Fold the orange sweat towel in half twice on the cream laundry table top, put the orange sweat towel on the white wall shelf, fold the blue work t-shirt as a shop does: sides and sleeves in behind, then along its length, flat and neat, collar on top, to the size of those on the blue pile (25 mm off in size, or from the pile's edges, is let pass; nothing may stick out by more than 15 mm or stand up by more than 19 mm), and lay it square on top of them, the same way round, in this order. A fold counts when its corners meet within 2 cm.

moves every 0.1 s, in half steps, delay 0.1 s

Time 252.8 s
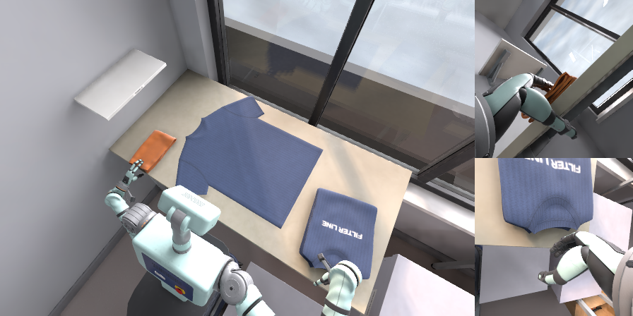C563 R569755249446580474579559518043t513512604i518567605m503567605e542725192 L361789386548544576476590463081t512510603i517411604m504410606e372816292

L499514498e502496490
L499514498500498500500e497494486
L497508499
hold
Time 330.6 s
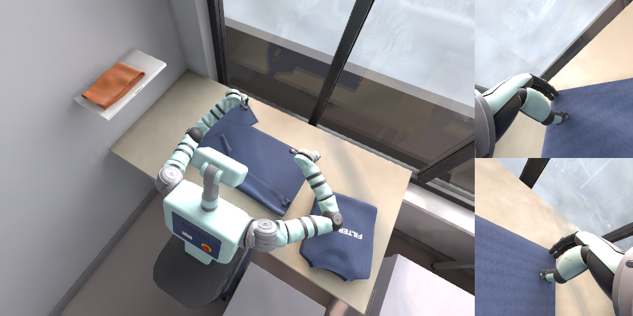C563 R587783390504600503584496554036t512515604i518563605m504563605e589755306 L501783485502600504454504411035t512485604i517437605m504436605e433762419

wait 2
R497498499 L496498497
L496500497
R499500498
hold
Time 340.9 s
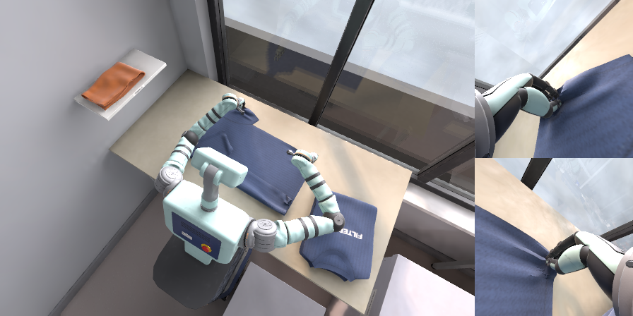C563 R583780387503600502584496554000t514539602i518545604m504545604e590753305 L496785480502600504454504411000t514461601i518449604m504452603e427768418

L496502497500500500500t504473482i499524489m500509496
hold
Lt504472481i498524488
hold
hold
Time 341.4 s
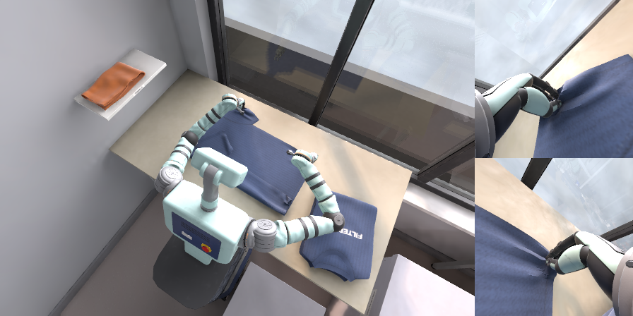C563 R583780387503600502584496554000t514539602i518545604m504545604e590753305 L496784480502600504454505411000t515461601i519449604m503454603e426768418

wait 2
L496492496
L493482490
L492474488
L492470488
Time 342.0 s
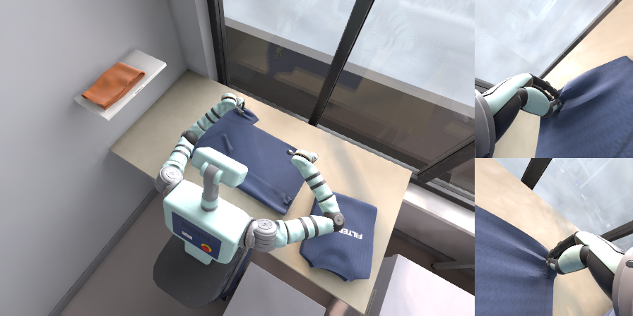C563 R583781387503600502584496554000t514539602i518545604m504545604e590753305 L495782479502600504454505411000t515461601i519449604m503454603e426768418

L492472488
L493474490
L495484494
hold
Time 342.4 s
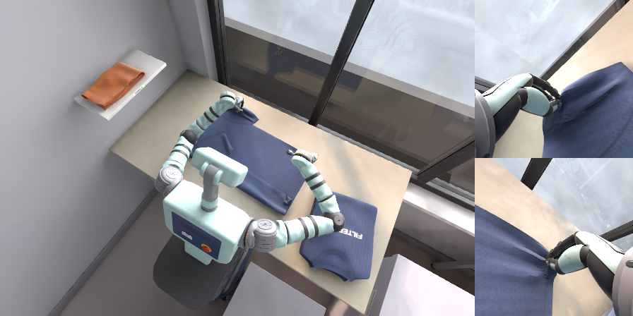C563 R583780387503600502584496554000t514539602i518545604m504545604e590753305 L494777477502600504454505411000t515461601i519449604m503454603e425767419

hold
hold
L499496498
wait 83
R496494497t502520489i499484492m500492496 L493484490500502500500
R496492496501500497500t504528481i498479487m500489494 L487472482
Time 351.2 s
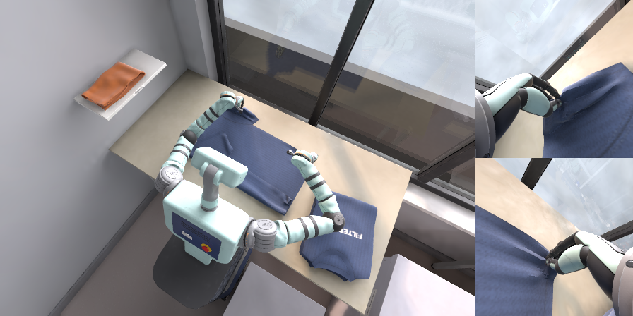C563 R583780387503600502584496554000t514539602i518545604m504545604e590753305 L494777477502600504454504411000t515461601i519449604m503454603e425767419

R495490494503498496500t504529481i499478487m501489494 L483466479498502501500
R495490494 L483464475498504501500
R495490494501498497500 L482464473
R495488494501498497500m500488494 L479464472498504501500
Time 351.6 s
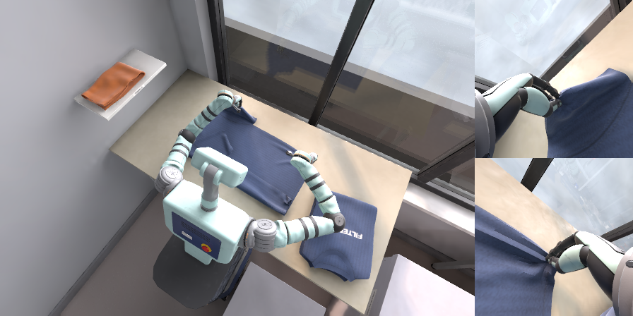C563 R582779386505600503583494555000t514543600i518544604m504545604e590752304 L491771472502600504452504412000t515461601i519449604m503454603e423765420

R495488494i498476486m499488493 L480464470
R495490494504498498500 L479464468498504501500
R495490494503498496500 L477464467500506500500
R496490491501498497500 L477466467499506498500
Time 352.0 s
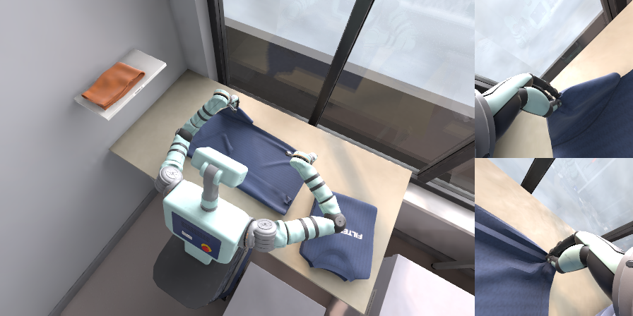C563 R582778385507600505583492556000t514543600i518545605m504545604e591751303 L487764466502600503450503413000t515461601i519449604m503454603e419764421

R494490492501498497500 L475468468499506498500
R494492492503498496500 L477470467502506499500i497525488
R495492494 L477472467502506499500
R495494494501498497500 L478474469502506499500t504472481m501508496
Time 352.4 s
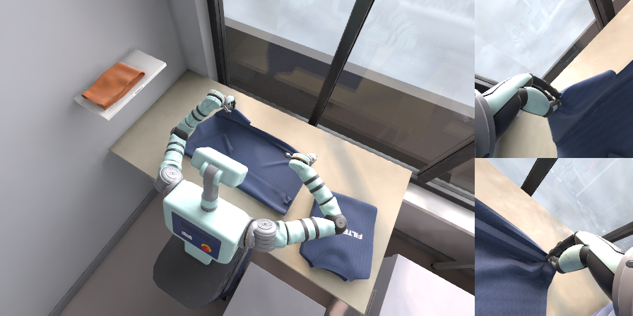C563 R581776384509599506581489557000t513543600i518544604m503544604e591751301 L482757459503600504446505416000t515461601i519449605m503454603e413762421

R495494494501498497500 L479478470500506500500t504471481
R495496494502498499500 L482480473499506498500
L489486483m501508496
Li497526487
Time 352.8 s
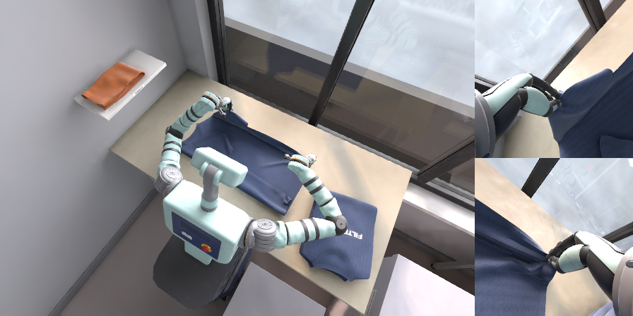C563 R580776383510599508581487558000t513543600i518544604m503544604e591750300 L478753453504600505442507418000t515461602i519449605m503455603e407759422

Lt504470480m501509496
hold
hold
Lm500510495 B496500500
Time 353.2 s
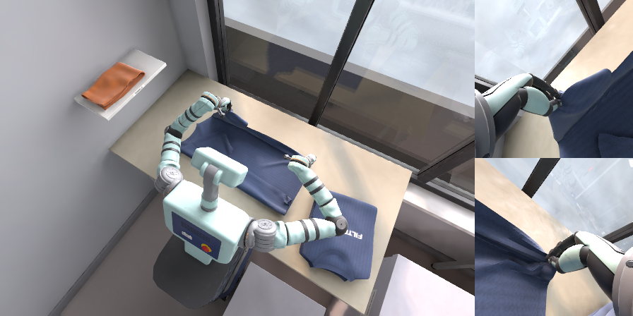C563 R580776383510599508580487558000t513543600i518544604m503544604e591750300 L477752452504600505442506419000t515461602i519449605m504454604e407759422

B486501500
L495494494 B477502500
Lt503469479 B476502500
R495492494 B486501500
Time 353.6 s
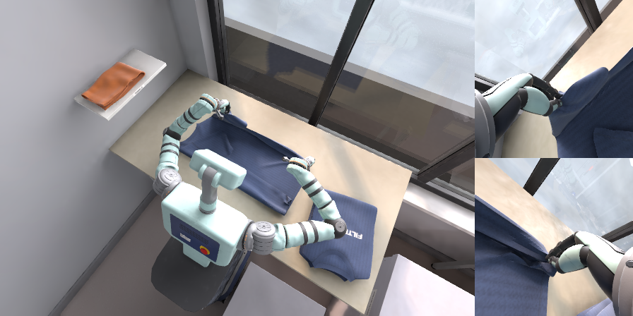C563 R577776378510599507580488558000t513543600i518544604m503544604e588750295 L475753448504600505442506419000t515461602i519449605m505455604e403758417

Li497527486
R508510512498500501500
hold
hold
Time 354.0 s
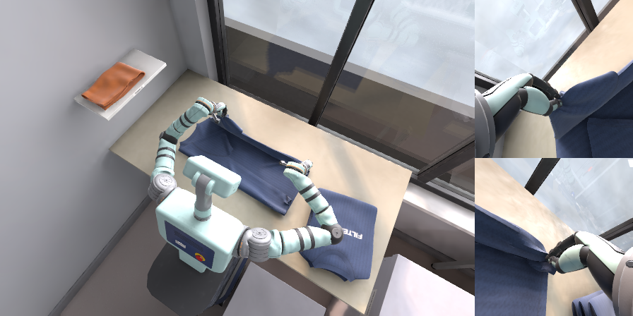C563 R575777376510599507580488558000t513543600i518544604m503544604e586751293 L473754446504600504442506419000t515461602i518449606m505455604e402759414

hold
hold
hold
hold
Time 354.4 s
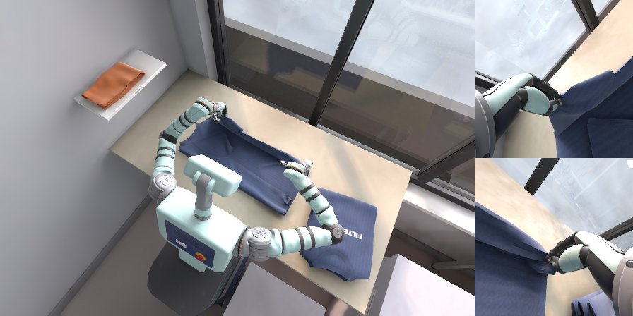C563 R575775375510599508580487558000t513543600i518544604m503544604e586750293 L472752444504600505442507419000t515461602i518449606m505455604e401759414

hold
hold
hold
R498498496501500497500 L491502487502504499500
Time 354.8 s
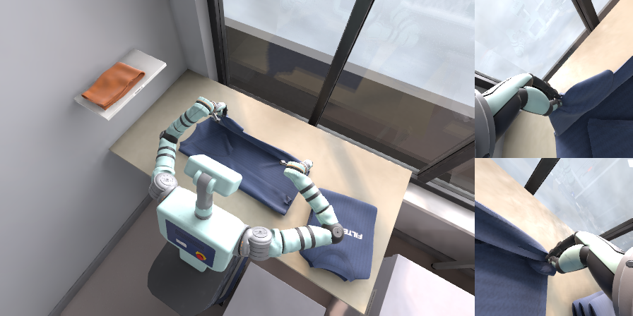C563 R575776375510599508580487558000t513543600i518544604m503544604e586750293 L472752445504600505442506419000t515461602i518449606m505455604e402759414

R498500496503498496500 L485510479504508498500
R496500497504498496500 L482512473503508496500
R496500497504500496500 L480512470503508496500
R496500497504500494500 L479514470504510498500
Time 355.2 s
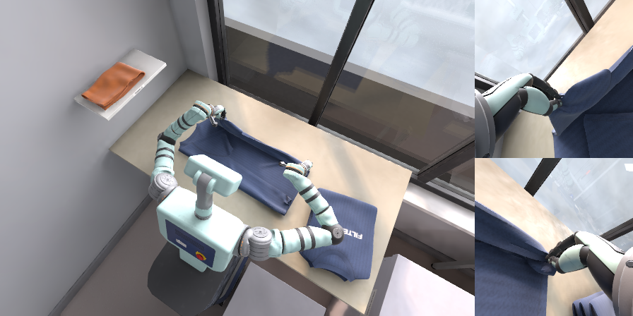C563 R575776375512599510580484559000t513543600i518544604m503544604e586751292 L470755441506600507439509421000t515461602i518449606m505455604e397762413

R496500497504498494500 L479518472504512498500e481536485
R498500496504498496500 L481520471503512496500e484542481
R498500496503500496500 L481522471503510496500e481540480
R496498497504500494500 L481522471504510498500e480538479
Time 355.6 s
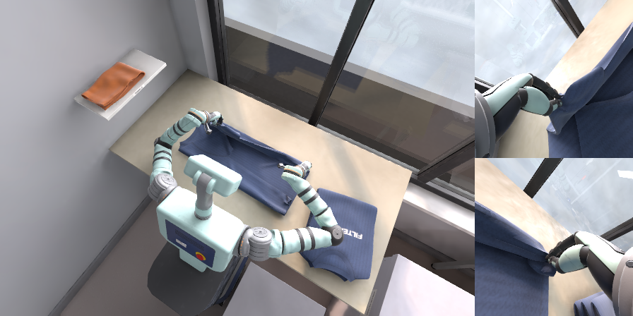C563 R575777375516598513578479559000t513543600i518544604m503544604e586752291 L466759435509599509433513427000t515461602i518449606m505455604e392769409

R496500497504498494500 L482524473502510499500e484538477
R497496499499500503500 L497496499500500500500
L497496499
hold
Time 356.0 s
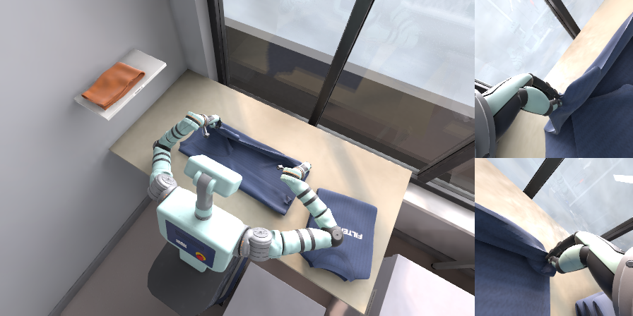C563 R574778374518597514578478558000t513543600i518544604m503544604e586753291 L464761433510599510431515429000t515461602i518449606m505455604e390771408

hold
hold
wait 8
R499496498 Le491490500
Le462458504
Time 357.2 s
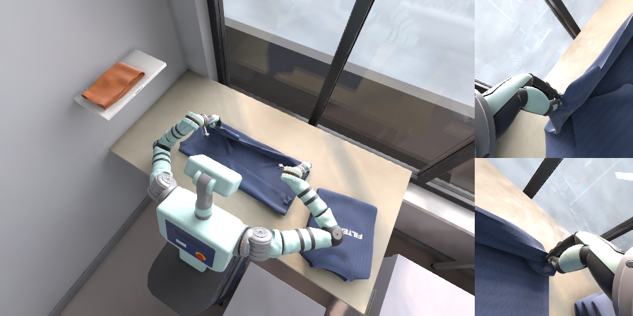C563 R574777374517598513578478558000t513543600i518544604m503544604e586752291 L464761433510599510431515429000t515461602i518449606m505455604e390771408

Le444430503
Le443418502
Le449414496
Le458416492
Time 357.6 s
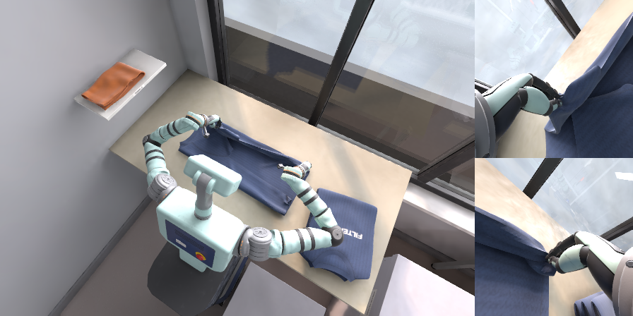C563 R574777374517598513578478558000t513543600i518544604m503544604e586752291 L464761433510599511431514429000t515461602i518449606m505455604e379757408

Le468418489
Le479424488
Le483438488
hold
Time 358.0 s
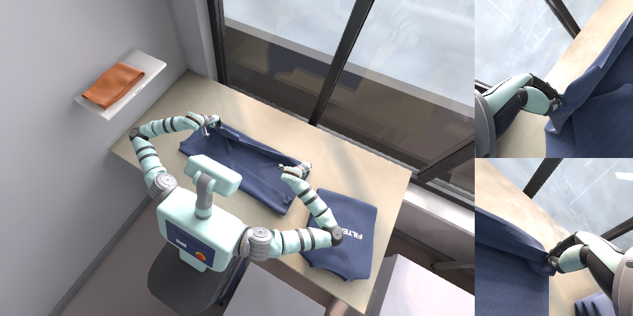C563 R574777374517598513578478558000t513543600i518544604m503544604e586752291 L464761433510599511431514429000t515461602i518449606m505455604e371738406

Le499488498
hold
hold
L499498498
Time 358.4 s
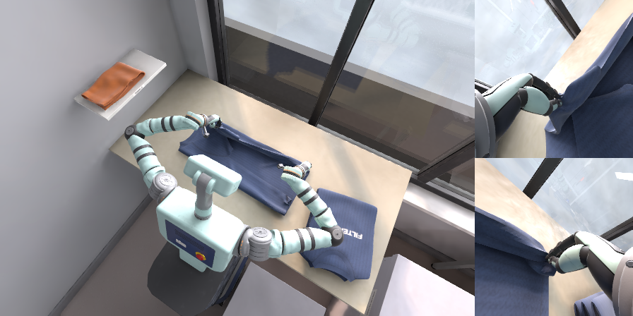C563 R574777374517598514578478558000t513543600i518544604m503544604e586752290 L464761433510599511431515429000t515461602i518449606m505455604e370733405

hold
hold
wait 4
L498498496
R498498496 L494504492500502500500
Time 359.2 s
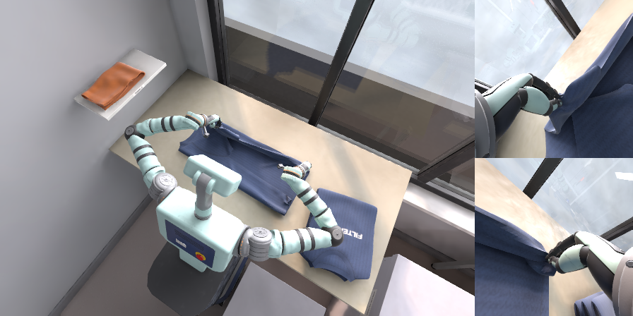C563 R574777374517598513578478558000t513543600i518544604m503544604e586752290 L464761433510599510431515429000t515461602i518449606m505455604e370733405

R497498495501500497500 L491508487502504499500
R496498493 L488512484502506499500
R496500493501500497500 L487516482499506498500
R496500493501498497500 L486518480499506498500
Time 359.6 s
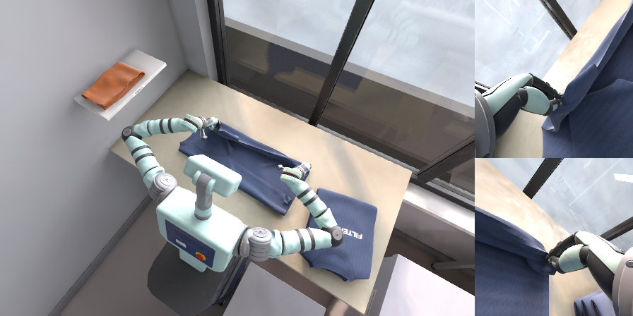C563 R574777374518597514578477558000t513543600i518544604m503544604e586752290 L462764430511599511429515431000t515461602i518449606m505455604e367732403

R497498495501498497500 L487520482500506500500
R497498495503500496500 L488522481500508500500
R496500493 L488522484502508499500
R496500493502500499500 L488522484502506499500
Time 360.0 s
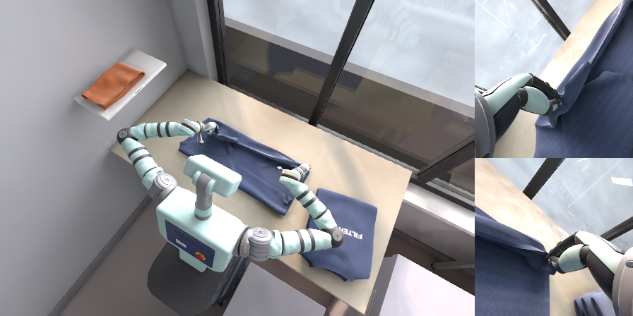C563 R574778373520597515577474559000t513543600i518544604m503544604e586753289 L460769427512599510425516435000t515461602i518449606m505455604e363732399

R499498494501498497500 L488520486500506500500
R499498494501498497500 L491518487499506498500
R496500493 L493516490501506497500
R497498495502500499500 L495508494
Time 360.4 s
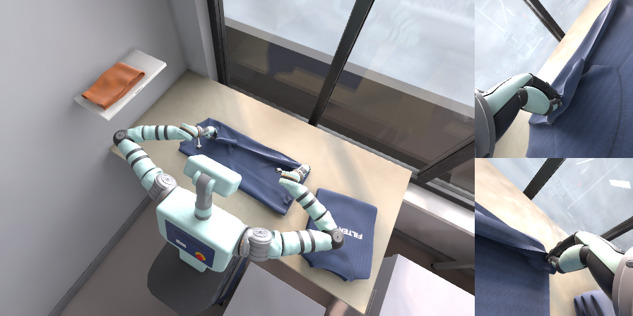C563 R573778372522596516576473559000t513543600i518544604m503544604e586753288 L458774424514598510423517439000t515461602i518449606m505455604e360731396

hold
hold
L499498498
hold
hold
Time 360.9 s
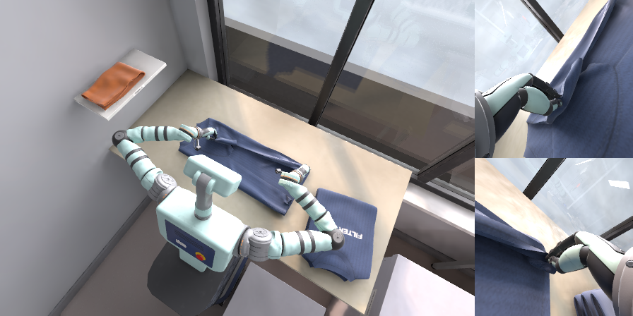C563 R573778371522596517576472559000t513543600i518544604m503544604e586753287 L457775424514598510422518440000t515461602i518449606m505455604e359730396

hold
R496498496497500504500 L498498496499500503500
R493500490495498507500 L498502496496500506500
R494500487493498508500 L498504496496500506500
R494498487492498511500 L497504495496500506500
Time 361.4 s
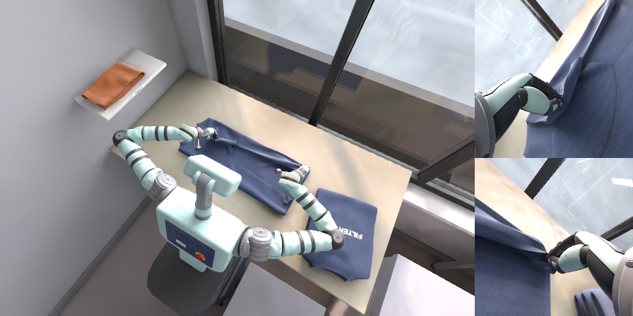C563 R572779370519597515576476560000t513544600i518544604m503544604e586752287 L457776423512599509422515440000t515461602i518449606m505455604e359731396

R495498489494498510500 L497502495496500506500
R495498489493498508500 L500502496496498504500
R494500487493498508500 L500502496496498504500
R495500489494498510500t505524483m501489494 L497502495496500506500t503470480
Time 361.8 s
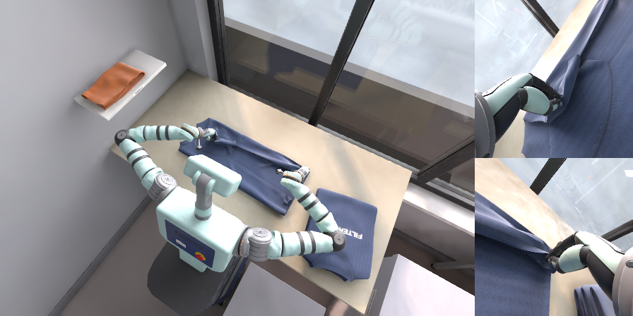C563 R571779368512599510577484562000t513544600i518544604m503544604e587750286 L457777423508600506422510439000t515461602i518449606m505455604e361732398

R496498491493498508500t503517490i498483491m501492496 L496500496496500506500t501477487i498522490m499507497
R496496493494498505500t501500500i499495498m501499500 L496498496496500506500t499495498i499510497m499500500
R497498495496498504500t500487504i500505501m501505501 L496498496496500506500t497509502i499502499m499496501
R496498496496498506500t499486504 L496498496496500504500t497510502m500495501
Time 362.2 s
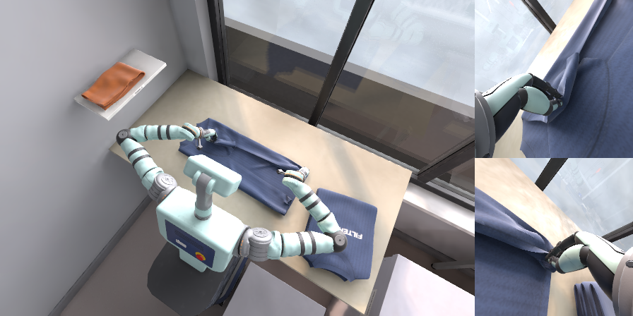C563 R570780366506600504576493564000t514543601i518546605m504545604e587749284 L456778422503600503421504438000t515462603i519449606m503454604e362733399

R495496494495498507500t499481504i499507500m500508501 L496496496494500505500t497514502i499498500m500492502
R495496494494498505500t499490502i499504500m500504501 L496496496495500507500t498508501i500498501m500496501
R496496496496498504500t500493500i500506500m500505500 L497496495496500506500t499506500i500495500m500495500
R497496495496498506500t500499500i500502500m500502500 L495496494496500506500t500501500i500498500m500499500
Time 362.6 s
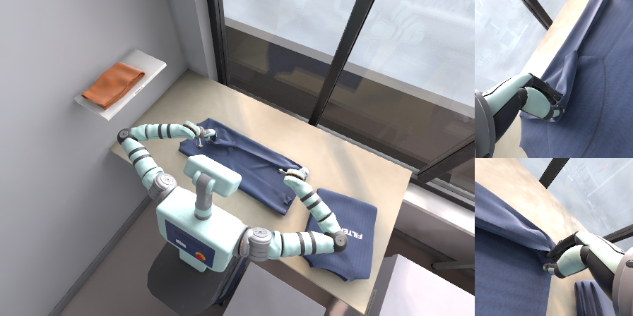C563 R569780365502600501576498565013t513526605i518552605m504552605e587748284 L455778421499600499421498438013t512474605i517449606m503448606e363733400

R497496495496500506500t500496500i500505500m500505500 L496496496496500506500t500503500i500495500m500496500
R496496496495500507500t500498500i500502500m500502500 L496496496496500504500t500501500i500497500m500498500
R496496496494498505500t500495500i500505500m500505500 L496496496496500504500t500505500i500494500m500495500
R496496496496498504500i500504500 L496496496496500506500i500496500
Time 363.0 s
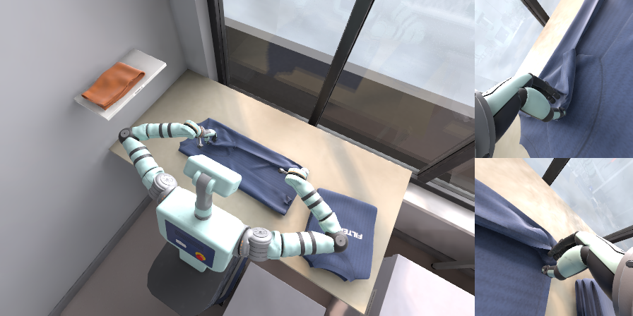C563 R568780365497600497575504566021t512522605i518556605m504556605e587747285 L454778420494600496421493439020t512477605i518444605m503444606e364733400

Ri500503500
Ri500501500
hold
hold
R496498491497500504500 L494496492497500504500
